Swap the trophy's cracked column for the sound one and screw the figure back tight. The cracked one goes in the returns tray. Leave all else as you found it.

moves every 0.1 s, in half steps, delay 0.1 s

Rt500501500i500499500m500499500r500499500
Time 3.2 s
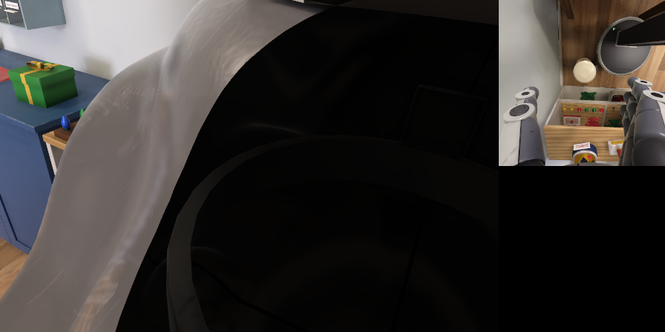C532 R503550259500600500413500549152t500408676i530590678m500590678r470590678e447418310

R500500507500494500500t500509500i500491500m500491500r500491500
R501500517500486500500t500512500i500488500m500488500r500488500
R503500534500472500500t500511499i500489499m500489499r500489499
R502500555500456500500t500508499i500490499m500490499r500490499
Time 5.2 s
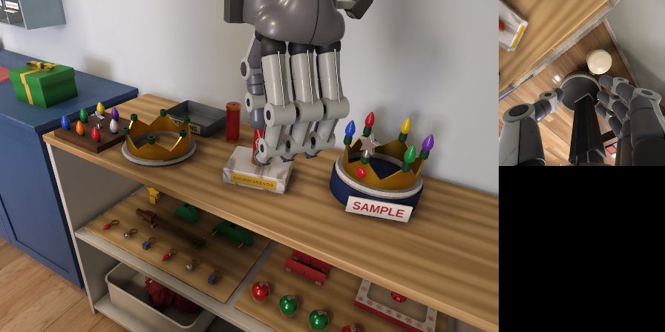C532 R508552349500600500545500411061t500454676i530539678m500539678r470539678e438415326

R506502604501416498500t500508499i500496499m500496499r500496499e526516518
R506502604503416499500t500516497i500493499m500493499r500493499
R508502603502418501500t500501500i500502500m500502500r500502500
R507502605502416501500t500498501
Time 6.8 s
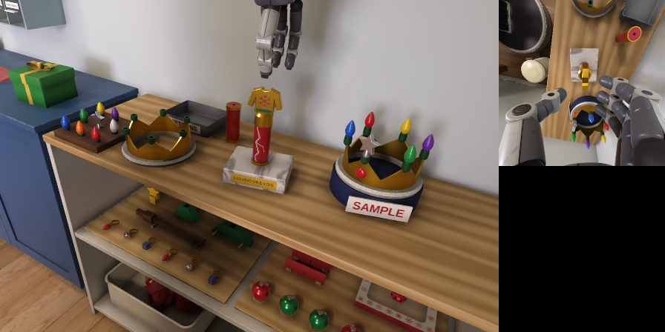C532 R512556434499600500528501596054t500460676i530538678m500538678r470538678e464448356

R501522503
R500512500
hold
hold
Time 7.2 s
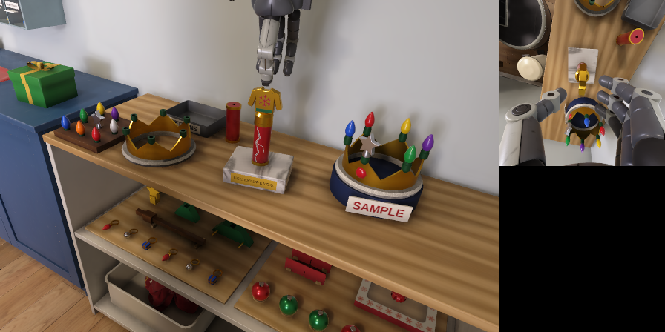C532 R512560434500600500525500597054t500460676i530538678m500538678r470538678e465451358

R498502499t500501500
R497512501t500509500i500491500m500491500r500491500
R495526501t500512500i500489500m500489500r500489500
R493542503500502500500t500512500i500489500m500489500r500489500
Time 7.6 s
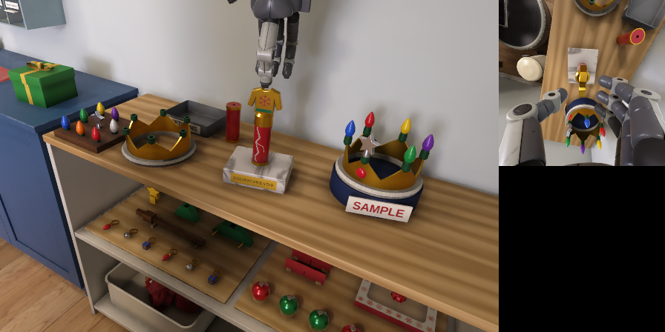C532 R512562434500600500526500597048t500464676i530534678m500534678r470534678e465451358

R496550502t500512500i500489500m500489500r500489500
R497544501t500512500i500489500m500489500r500489500
R498532499t500512500i500489500m500489500r500489500
R500516500t500503499i500499500m500499500r500499500
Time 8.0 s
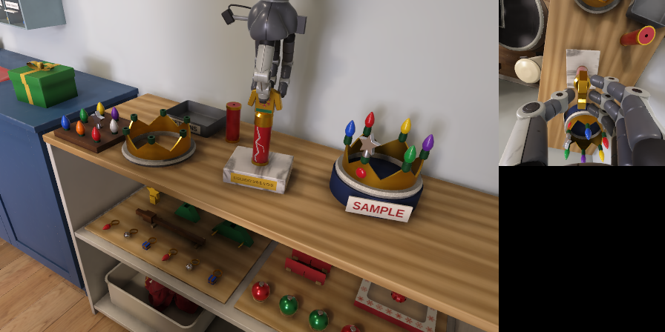C532 R511572435500600500526500596020t500477676i530521678m500521678r470521678e466455360

Rt500511496i500495498m500495498r500495498
R500502500t500518492i500491497m500491497r500491497
R500502500500496500500t500525488i500487495m500487495r500486495
R500502500500478500500t500523489m500488496
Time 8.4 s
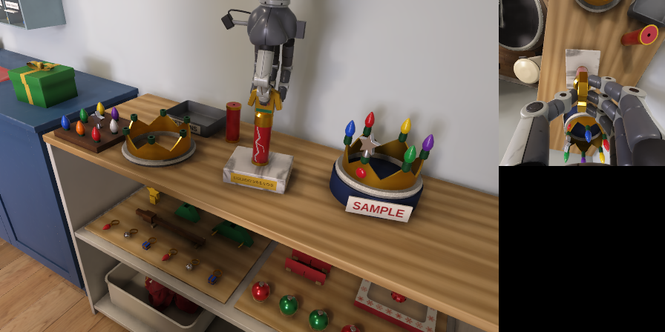C532 R511573435500600500526500597011t500483675i530517677m500517677r470517677e467456361

R500504500500454500500i500487496m500488496
R500502500500428500500
R500502500500410500500e519512484
R500502500500420500500
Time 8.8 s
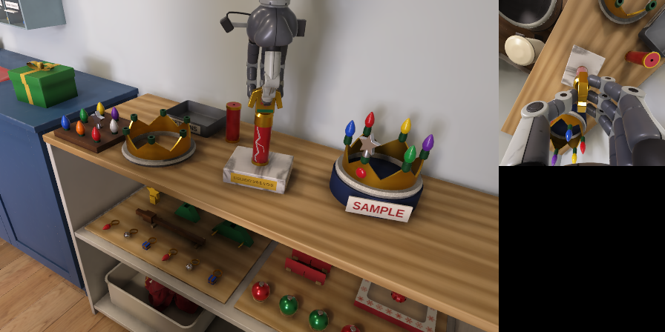C532 R511573435500600500484500599010t500483675i530517677m500517677r470517677e468457359

R500502500500440500500
R500502500500468500500
R500502500500490500500
hold
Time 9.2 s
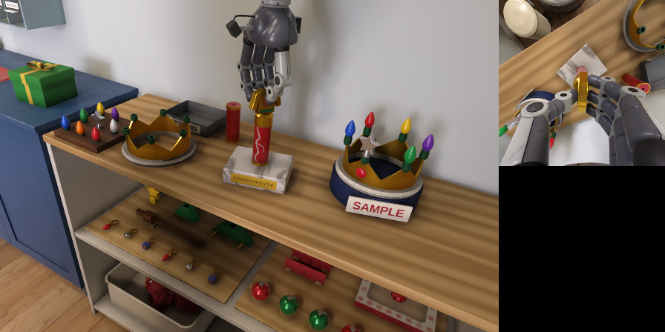C532 R511573435500600501449499586010t500483675i530517677m500517677r470517677e471459357

hold
Rt500512495i500494498m500494498r500494498
R500504500498500499500t500501500i500499500m500499500r500499500
R502504508497500498500t500498500i500501500m500501500r500501500
R507506520493500496500t500497500i500503500m500503500r500503500
R515506541488500493500t500497500i500504500m500504500r500504500
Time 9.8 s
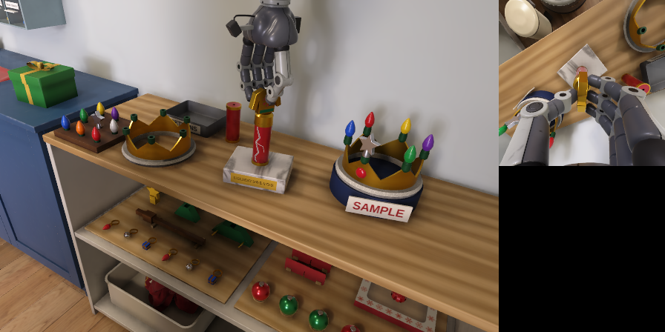C532 R511573435500600500449501586013t500481675i530517678m500517677r470517677e470459358

R513506559486500492500t500493499i500509500m500509500r500509500
R496504572485500491500t500484499i500516500m500517500r500517500
R472504570485500491500t500477499i500519501m500519501r500519501
R445502549489500491500t500478499
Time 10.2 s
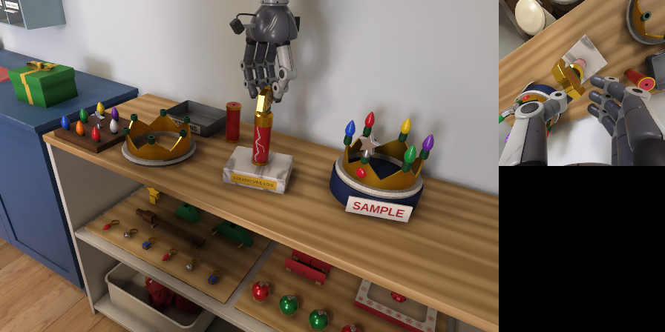C532 R514574446505599490449512585031t500471676i530525678m500526677r470525677e465471372

R429500521492500493500t500484499
R432496481496500495500t500490499i500503500
R447496448t500495500e501430463
R482498429t500498500e516440449
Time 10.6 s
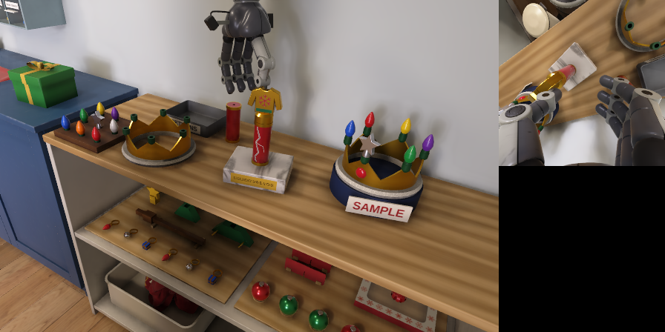C532 R502575452510598483449519584065t500451675i530539678m500539678r470539678e458468378

R520498428t500500501
R553498450t500502501
R572498478499502502500t500503501
R569500518t500504501
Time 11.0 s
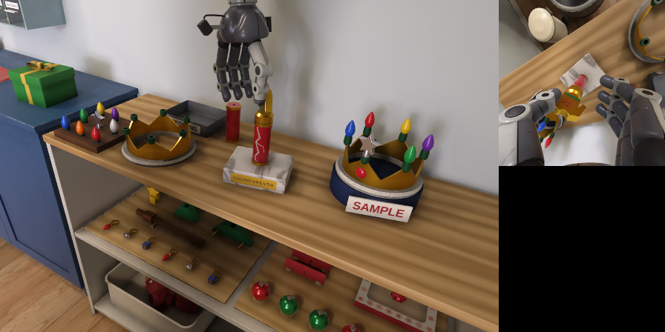C532 R503574437511598483450520584065t500451675i530540678m500540678r470540678e461459369

R555502549t500504501
R520502568t500504501
R484500570t500504500
R450498552t500505500
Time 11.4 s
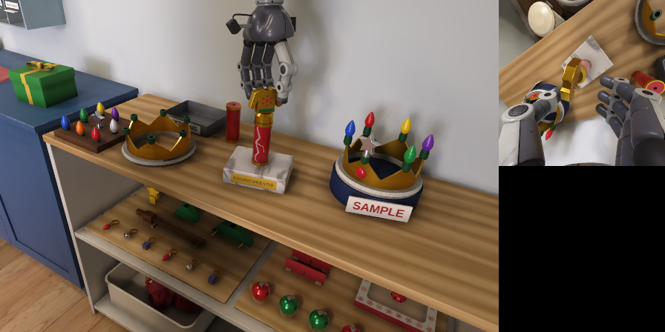C532 R514575445509598483450519585063t500454676i530540678m500540678r470540678e462473376

R432498524t500505500
R431498487t500506500
R444498453t500505499e505426461
R477498433e516436449
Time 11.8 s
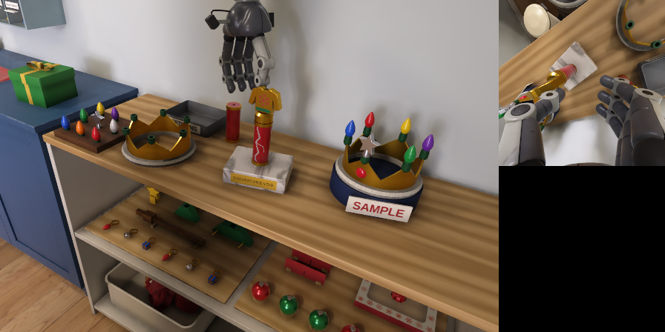C532 R501575451510598483450520584058t500458676i530540678m500540678r470540678e457469379

R513498428t500500499
R546500446t500498500
R569500471t500497500
R571502510t500496501
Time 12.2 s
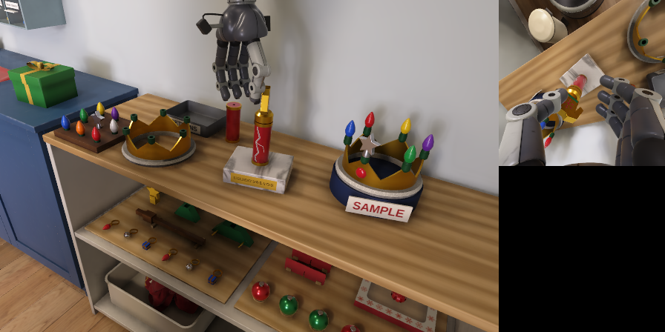C532 R502574437511598483450520584054t500462675i530540678m500540678r470540678e461459369

R560500543t500495501
R527500568
R489500573t500498500
R454500557
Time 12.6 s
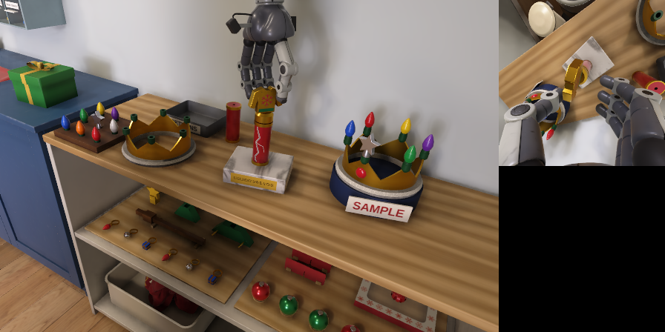C532 R514574444509598483450519585060t500457676i530540678m500540678r470540678e462472375

R435500531
R431498494
R440498460t500503500e502426462
R470498433e515432448
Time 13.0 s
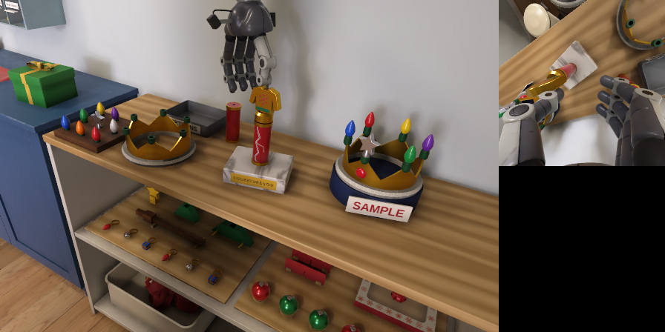C532 R502574451510598483450520584061t500456676i530540678m500540678r470540678e457470379

R505498426t500501500
R540500440
R564500466
R572500504
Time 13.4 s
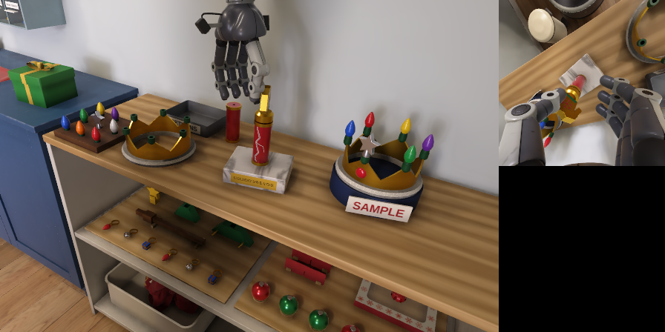C532 R501574438511598483450520584057t500459676i530540678m500540678r470540678e461459370

R565500536t500498500
R533500562
R498502573
R463500562
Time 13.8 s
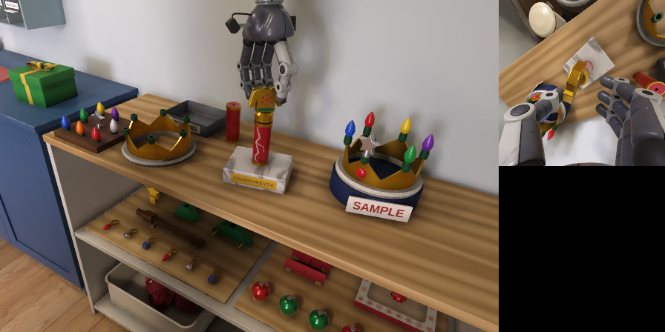C532 R514574444509598483450519585060t500457676i530540678m500540678r470540678e463471375

R438500537
R430498500501494498500t500502500
R434498465501490498500t500503500e500424465
R458498438500486500500
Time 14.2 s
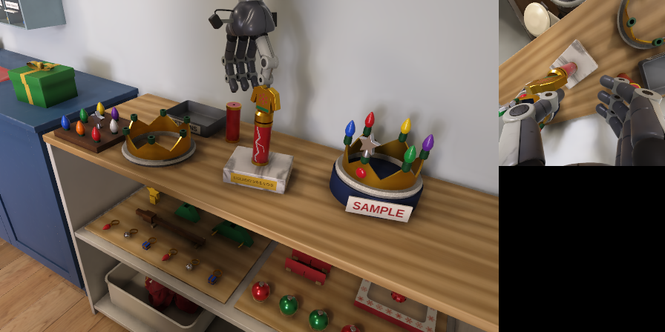C532 R503574452510598483449520583060t500456676i530540678m500540678r470540678e457470379

R488498423499482502500
R522498429501476503500
R550498448502472501500t500499500
R564500482500468500500t500498500
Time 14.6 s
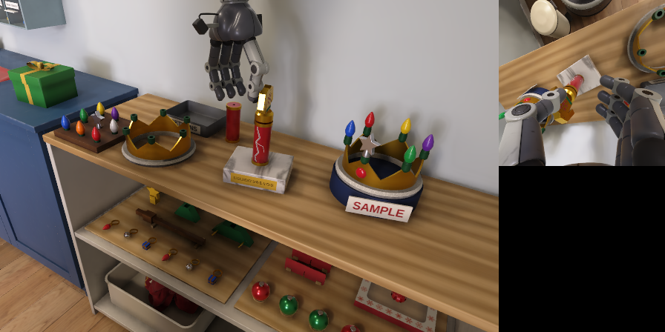C532 R499574438513598485437520575057t500460676i530540678m500540678r470540678e460456368

R560500517499468502500
R537498539505472508500t500497500
R513492545511476516500
R499488529515484521500t500499500
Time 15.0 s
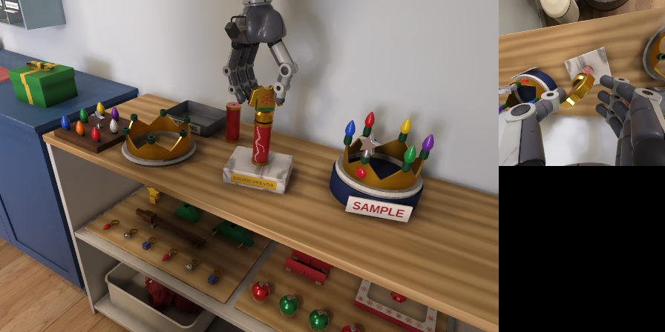C532 R510574439513599490421517559058t500458676i530540678m500540678r470540678e465460366

R496490514515488521500
R499494495511492513500
R502498480504498505500
R503498483
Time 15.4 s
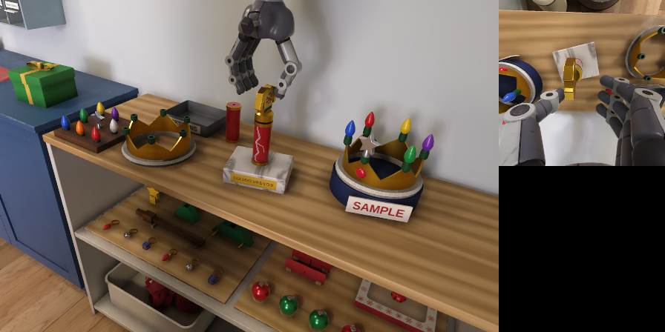C532 R510572443500600500414500551059t500458676i530540678m500540678r470540678e470463362

hold
R500500500
hold
R499500497t500503500i500496500m500496500r500496500
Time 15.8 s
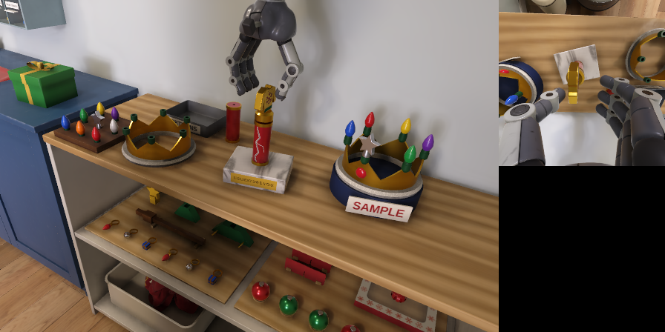C532 R510572441500600500414500551059t500458676i530540678m500540678r470540678e470462360

R502500492t500512500i500488500m500488500r500488500
R504500486i500488500m500488500r500488500
R503502479t500512500i500487500m500487500r500488500
R504502477t500512500i500487500m500487500r500488500
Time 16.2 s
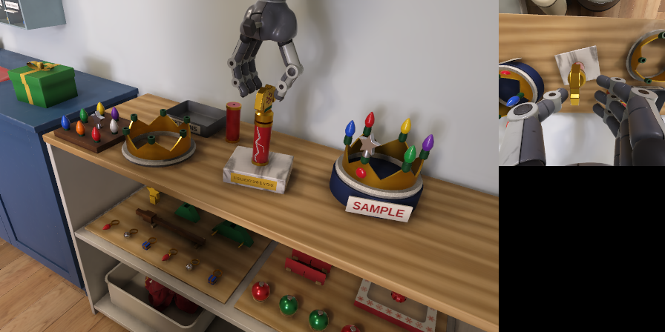C532 R510572439500600500414500551043t500465676i530531678m500531678r470531678e471461359

R504500481t500512500i500487500m500487500r500488500
R503500488t500512500i500494500m500494500r500494500
R501500494t500505500i500495500m500495500r500494500
Rt500505500
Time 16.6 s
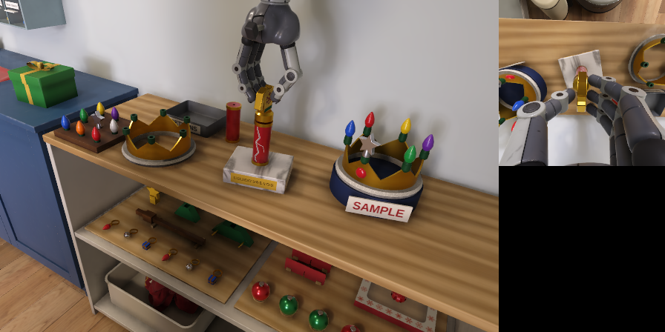C532 R511572435500600500414500551017t500478676i530518679m500518679r470519678e472459356

Rt500501499i500497499m500497499r500498499
R501500498500498500500t500506497i500495498m500495498r500496498
R501500498500486500500t500510495i500494497m500494497r500495497
R500498500500472500500r500495498e509506493
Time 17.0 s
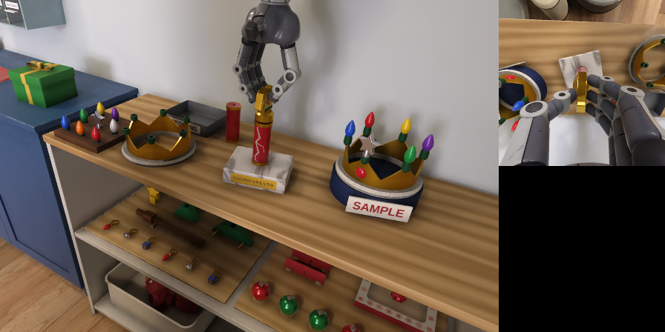C532 R511572435500600500414500551013t500480676i530517678m500517678r470517678e472459355

R500498500500466500500t500510496
R501496498500466500500t500510496i500494498m500494498r500495498
R500494500500478500500
R500494500
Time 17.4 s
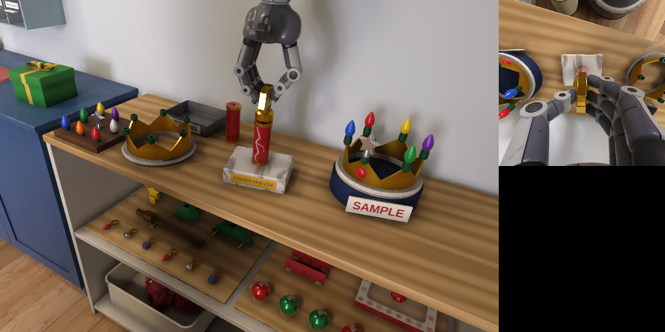C532 R511572435500600500404500529011t500481675i530516678m500516678r470516677e473460354

hold
hold
R500486500
R501472498
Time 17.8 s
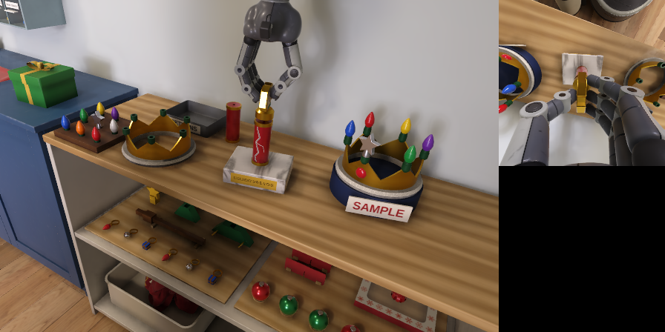C532 R511571435500600500403500526011t500481675i530516678m500516678r470516677e473460354

R503464488
R505470475
R511496458
R518528443
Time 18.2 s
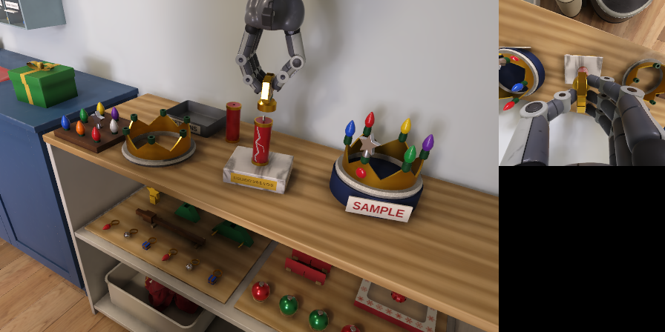C532 R512565432500600500403500526011t500481675i530516678m500516678r470516677e472455351

R520552431
R522562425
R521564422
R521566422
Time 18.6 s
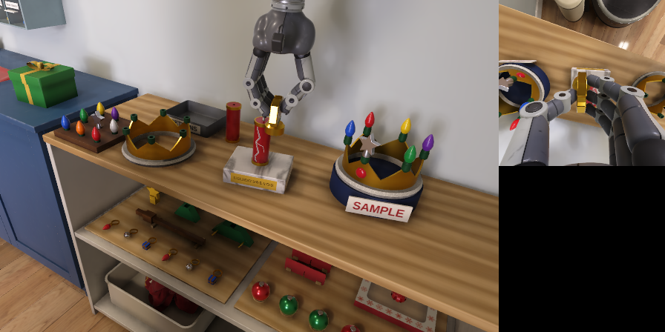C532 R516574418500600500403500526011t500481675i530515678m500516678r470516677e476455343

R522572429e527526463
R517578440e526536471
R511588462e524546491
R504592481e522554506
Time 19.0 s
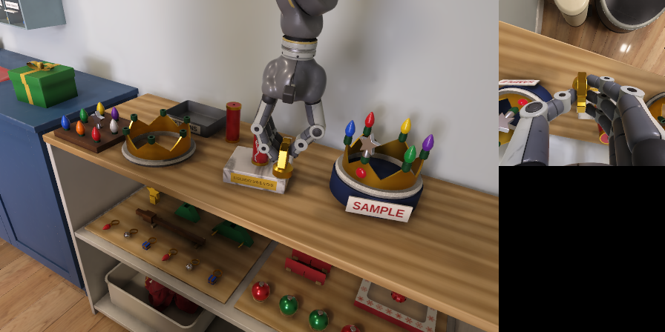C532 R521591402500600500403499526011t500481675i530515678m500516678r470516677e482461335

R500578496e517550510
R501558498
R500538500
R499524502
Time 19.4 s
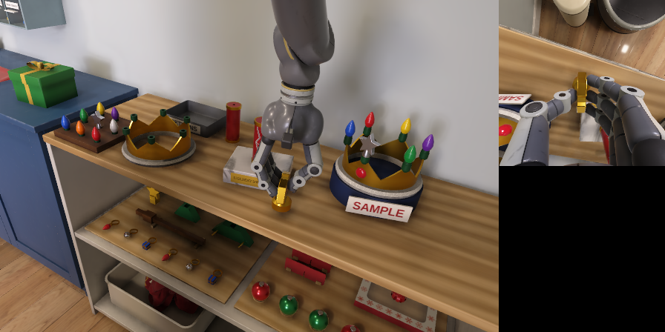C532 R522608400499600500403499526011t500481675i530515678m500516678r470516677e486472337

R500512500
hold
hold
R498504499t500505498i500497499m500497499r500497499
R498506499t500499500i500499500m500499500r500499500
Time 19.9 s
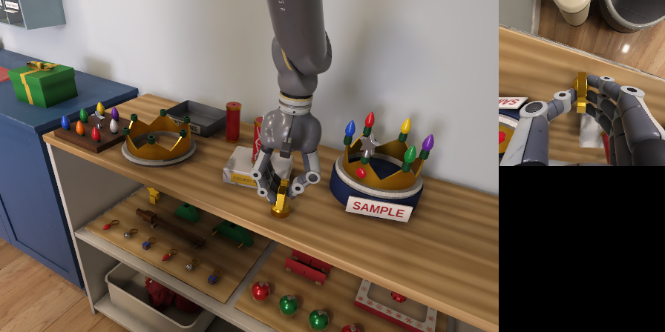C532 R522611400500600500403500526011t500481675i530515677m500516678r470516677e486474338

Rt500499500i500502500m500502500r500502500
R501504498t500498500i500503500m500503500r500503500
R501502498t500497500i500505500m500505500r500505500
R501496498t500491500i500510500m500510500r500508500
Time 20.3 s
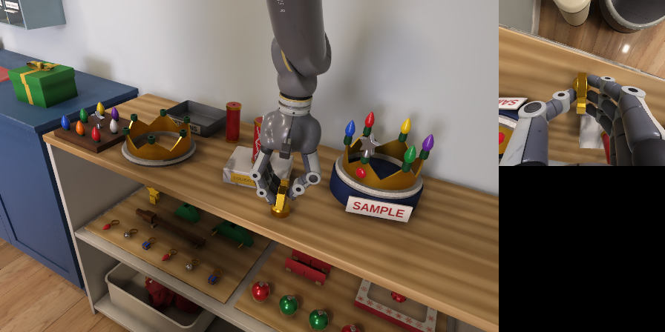C532 R522611400500600500403500526015t500479675i530517678m500517678r470518677e486474338

R500484500t500483500i500518500m500517500r500516500
R500472500t500476501i500523501m500523501r500523501
R500450500t500474501i500526501m500526501r500526501
R498430503i500519500m500519500
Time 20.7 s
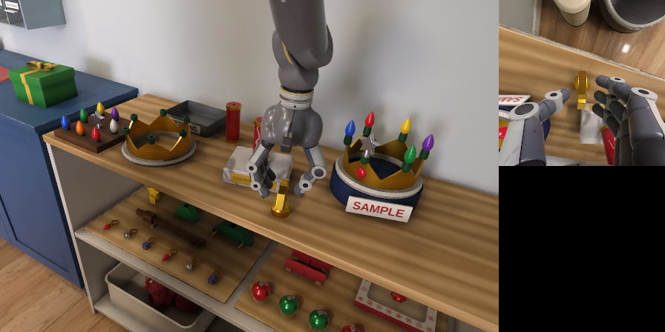C532 R522607400500600500403500526051t500462676i530537678m500537678r470536678e486472337

R495416513503498499500
R491414527505498499500
R484422546508500498500
R481436563513500498500
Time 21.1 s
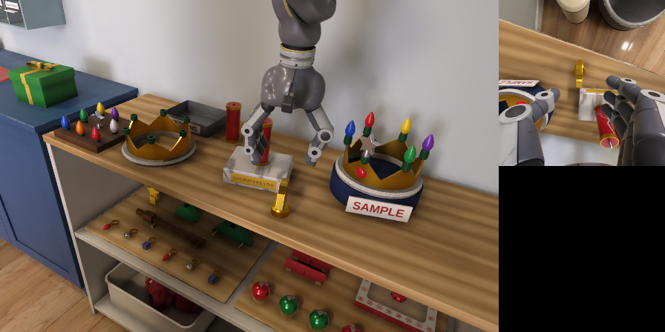C532 R520589404501600504403500525081t500447676i530551678m500551678r470551678e481460334

R477452577515500498500
R477462582519500495500
R474468582519500495500
R475474576519500495500e494496510
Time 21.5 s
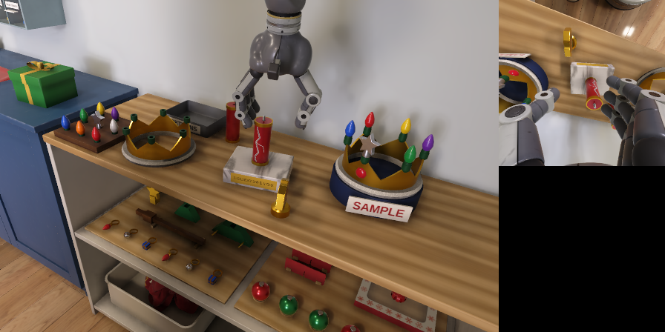C532 R515578421504599516403500525081t500447676i530552678m500552678r470551678e478454336

R480486560516500496500e499502506
R487502541514500497500
R493514524511500497500
R497522510
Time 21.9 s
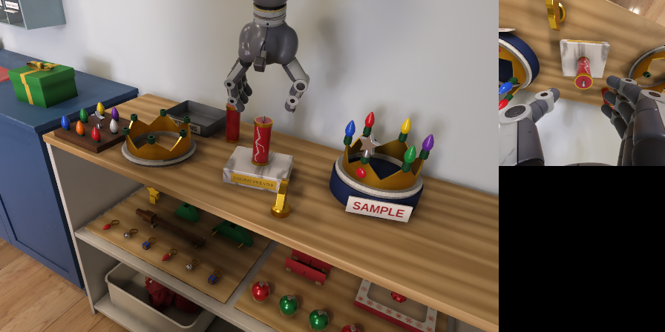C532 R511576434507596527403500526081t500447676i530552678m500552678r470551678e477454339

R500518500503500499500
R501508498
hold
hold
